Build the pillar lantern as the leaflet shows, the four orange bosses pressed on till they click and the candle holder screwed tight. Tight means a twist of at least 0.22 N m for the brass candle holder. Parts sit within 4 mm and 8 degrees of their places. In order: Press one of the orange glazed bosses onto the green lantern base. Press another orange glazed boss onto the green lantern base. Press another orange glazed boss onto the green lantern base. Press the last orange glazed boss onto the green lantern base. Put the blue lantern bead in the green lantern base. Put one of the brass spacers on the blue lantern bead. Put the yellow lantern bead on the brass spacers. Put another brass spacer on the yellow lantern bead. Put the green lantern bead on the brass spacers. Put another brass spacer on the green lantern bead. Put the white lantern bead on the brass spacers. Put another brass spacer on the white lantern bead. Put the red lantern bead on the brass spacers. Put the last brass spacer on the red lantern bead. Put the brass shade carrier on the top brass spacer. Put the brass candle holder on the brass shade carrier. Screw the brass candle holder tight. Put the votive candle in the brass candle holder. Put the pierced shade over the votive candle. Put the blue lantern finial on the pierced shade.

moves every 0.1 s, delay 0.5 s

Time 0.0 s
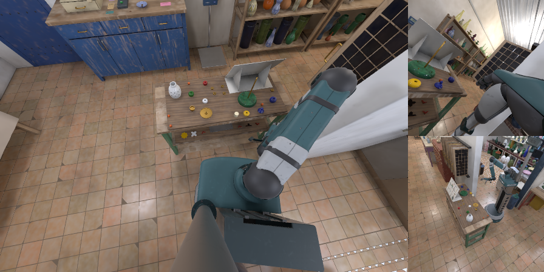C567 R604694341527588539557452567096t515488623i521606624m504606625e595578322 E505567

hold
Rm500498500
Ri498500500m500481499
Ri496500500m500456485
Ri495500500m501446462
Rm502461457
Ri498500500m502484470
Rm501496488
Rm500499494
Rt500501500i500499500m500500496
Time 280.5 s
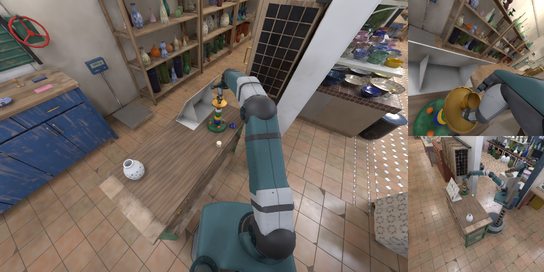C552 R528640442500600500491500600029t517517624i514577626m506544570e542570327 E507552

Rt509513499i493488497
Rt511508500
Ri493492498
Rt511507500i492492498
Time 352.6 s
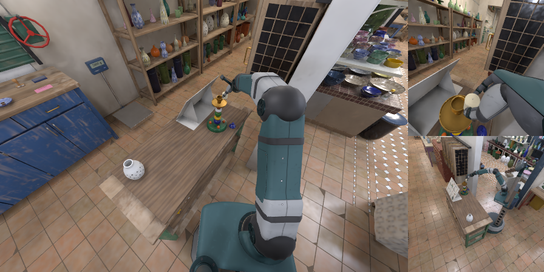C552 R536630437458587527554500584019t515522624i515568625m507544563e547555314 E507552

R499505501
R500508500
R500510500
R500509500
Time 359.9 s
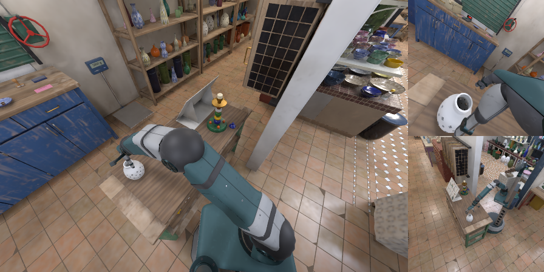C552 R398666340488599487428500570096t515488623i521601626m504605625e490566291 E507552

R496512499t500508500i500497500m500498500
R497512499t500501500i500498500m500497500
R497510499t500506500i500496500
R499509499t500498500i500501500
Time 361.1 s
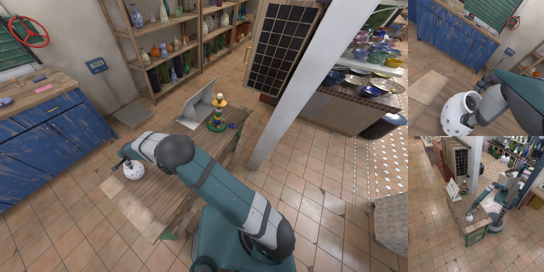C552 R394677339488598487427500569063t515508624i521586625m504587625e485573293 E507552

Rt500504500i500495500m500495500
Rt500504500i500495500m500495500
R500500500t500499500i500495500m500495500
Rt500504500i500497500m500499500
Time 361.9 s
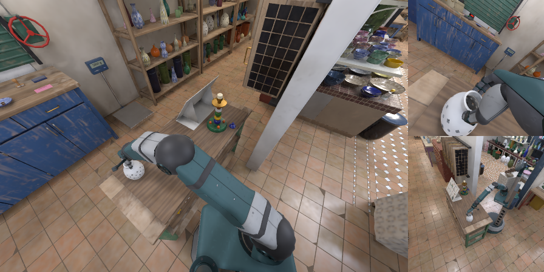C552 R394677339488598487428500569048t515514624i521576626m504576626e485574293 E507552

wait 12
R504494502
R510488506500501500500t501528493
R520479513500503500500
R530472519500505500500
R536469523500507500500
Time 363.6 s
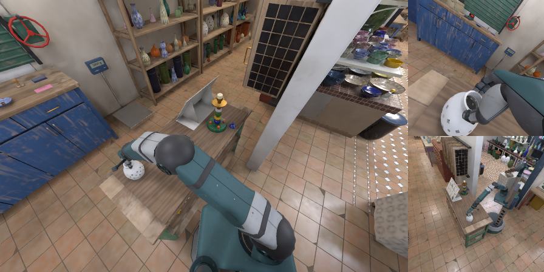C552 R394677339488598487427500569044t516516624i521575625m504576625e485574293 E507552

R539470525500507500500
R540472526500507500500
R541472526500508500500
R542473526500508499500
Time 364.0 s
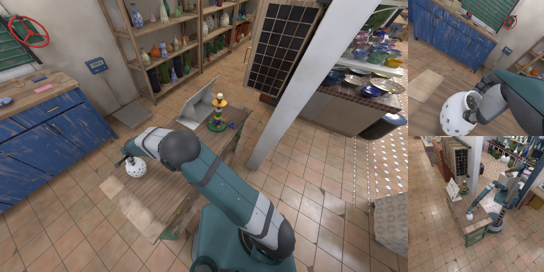C552 R400672343488599488430500571044t515517624i521575625m504576626e488569293 E507552

R542473527500508499500
R542473527500508499500
R542473527500509500500
R543474527500509500500
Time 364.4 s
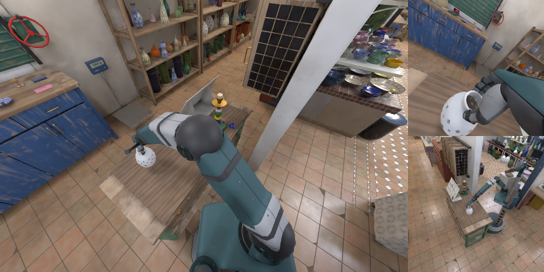C552 R417659354486598489438500579044t514517624i521575625m504576626e499558294 E507552

R543474528500509499500
R543474528500509499500
R543474527500509500500
R543475527500509500500
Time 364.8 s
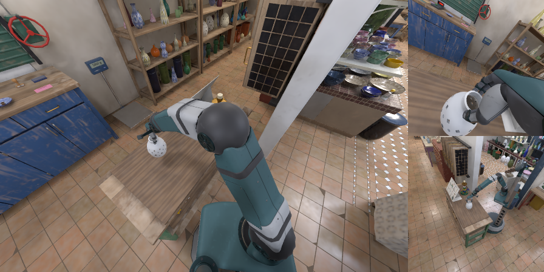C552 R434648364485598491448500586044t514517624i521575625m504576626e511550293 E507552

R543475527500509499500
R543475527500509499500
R543474527500509500500
R543475527500509500500
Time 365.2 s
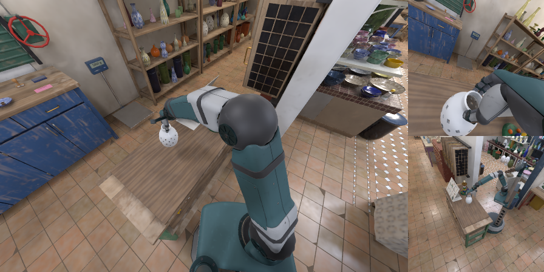C552 R452637376484598493460500592044t514517624i521575625m504576626e520545292 E507552

R543474527501509500500
R543475527500508499500
R544475527500508499500
R544476527500509500500
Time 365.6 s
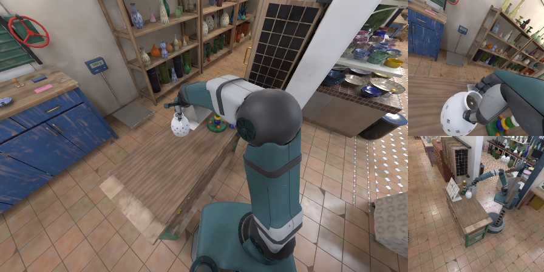C552 R472626389483598495475501597044t514517624i521575625m504576626e530542291 E507552

R544476526500509500500
R543475526501508500500
R543474526501508500500
R543475527500508500500
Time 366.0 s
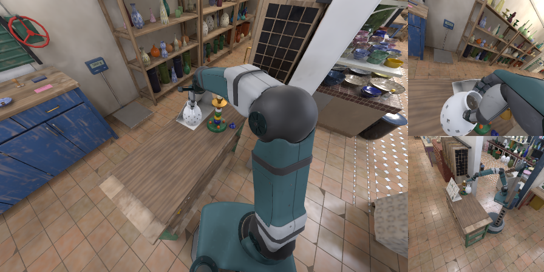C552 R487616399483599497486501599044t514517624i521575625m504576626e534541292 E507552

R543476527500508500500t503527494m501490497
R544478527500508500500
R545479527501508500500
R546483527501508500500
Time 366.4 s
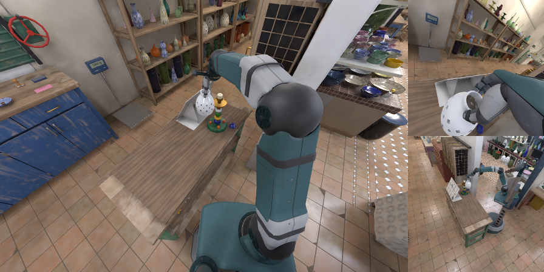C552 R508605412483598500501500600044t514517624i521575625m504576626e539543297 E507552

R546488527501507500500
R544499526500507500500
R540508523500506500500
R528513515501504500500
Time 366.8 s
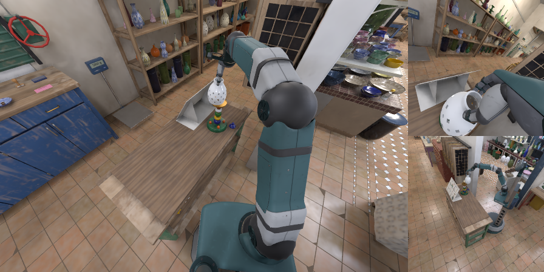C552 R524596422483598501512501599044t515517624i521575625m504576626e542546303 E507552

R514512507501502500500
R505506501
hold
hold
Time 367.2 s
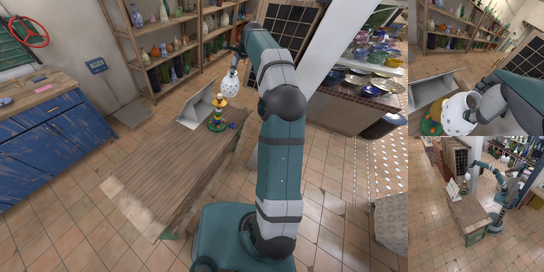C552 R542594433483598503523501597044t515517624i521575625m504576625e547554314 E507552

hold
hold
hold
hold
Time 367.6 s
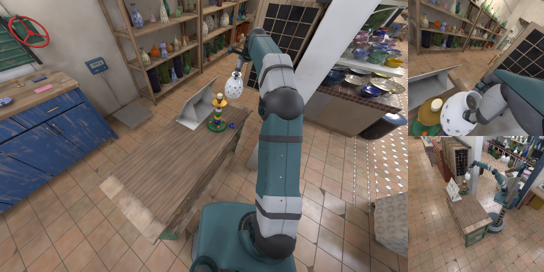C552 R548598436483598504526500597044t515517624i521575625m504576625e550558317 E507552

hold
hold
R492499501500499500500
R484499504500497500500
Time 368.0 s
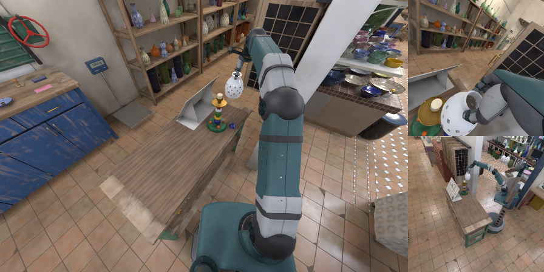C552 R548598436483599504526500597044t515517624i521575625m504576625e550558317 E507552

R475500507500496500500
R469502509500495500500
R468502509500495500500
R472502508500496500500
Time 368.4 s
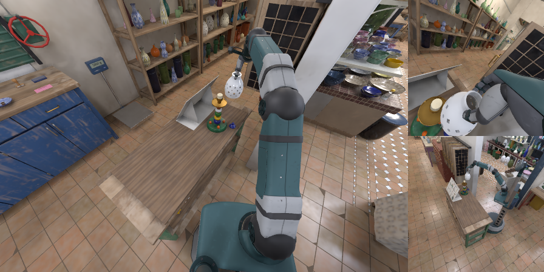C552 R547598437483598504525500597044t515517624i521575625m504576625e550558317 E507552

R480503506500497500500
R489504503
R494510501
R498518499501500500500
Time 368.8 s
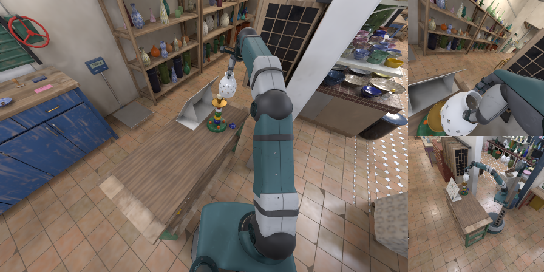C552 R536599440483599503519500598044t515517624i521575625m504576625e546562321 E507552

R500528499
R500534499
R500529500500500500500
R500521500
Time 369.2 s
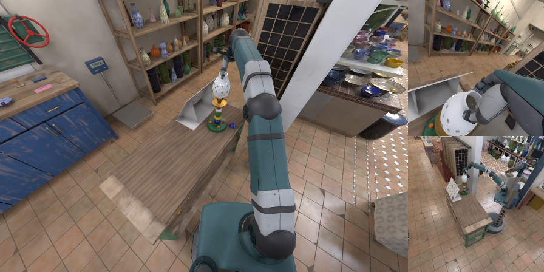C552 R529601442483599502515501599044t515517624i521575625m504576625e543568325 E507552

R501512499
R501508499t503521496i500487498m500492498
R501504500t501507499i500496499m500497499
Rt500499500i500501500m500501500
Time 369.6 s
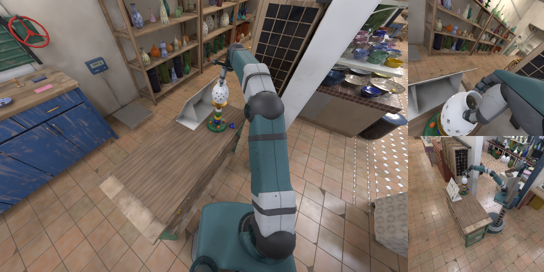C552 R528614442483599503515500599044t515516624i521575625m504576625e543565323 E507552

Rt499497500i500503500m500503500
Rt499495500i500505500m500505500
Rt499491500i500510500m500511500
Rt500493500i500507500m500507500
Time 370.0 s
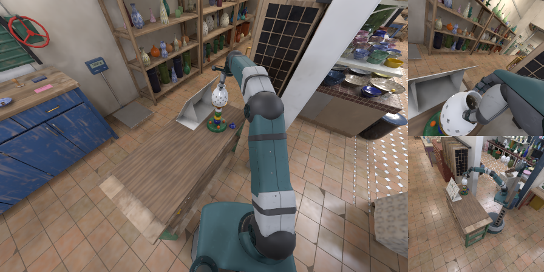C552 R529619442483599503515500599045t516516624i521576625m504576625e543565323 E507552

Rt500497500
hold
Rt500501500
hold
hold
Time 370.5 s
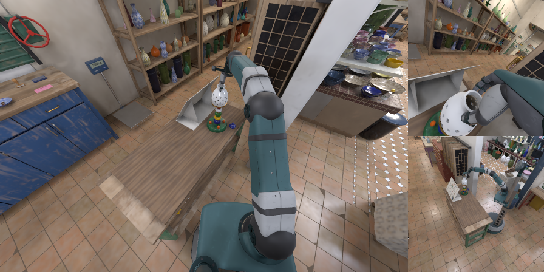C552 R529620442483599503515500599058t515510625i521582626m504583626e543565323 E507552

R501494499
R502487499
R504480499500501500500
R504476500
R504478500
R503483499
R501491499
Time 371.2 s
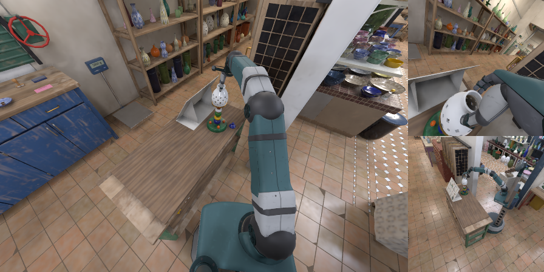C552 R529619442483599503515500599064t515508624i521586625m504586625e543565323 E507552

R500496500
hold
hold
hold
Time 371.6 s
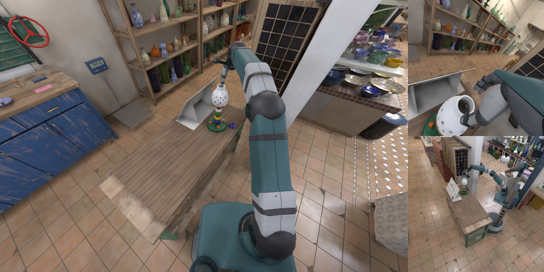C552 R531609442483599503516500599064t515508624i521586625m504586625e544565323 E507552

hold
Ri499501500m500499500
Rt500495501i498506501m500487496
Rt500488500i496513500m501466479
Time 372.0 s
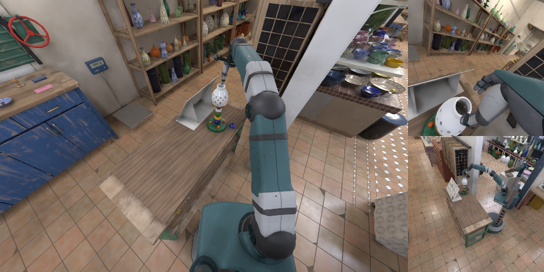C552 R531607442483599503516500599064t515508624i521586625m504586625e544565323 E507552

Rt500484499i495515499m502462461
Rt500486498i496512498m502475460
hold
Rm500497491
Rm500499494
hold
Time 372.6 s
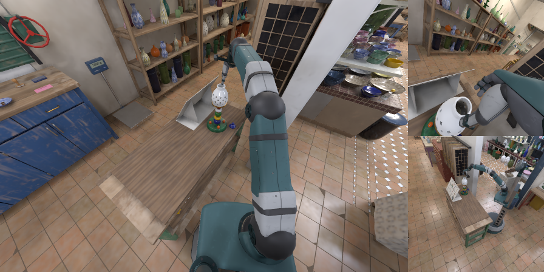C552 R531607442483599503516500599064t515499625i518596626m505560611e544565323 E507552

R502497500500501500500t501511501i500487501m500501497
R505492499500502501500
R511491497501504502500t500514501i500488500
R520494494502507503500t500512500i500490500
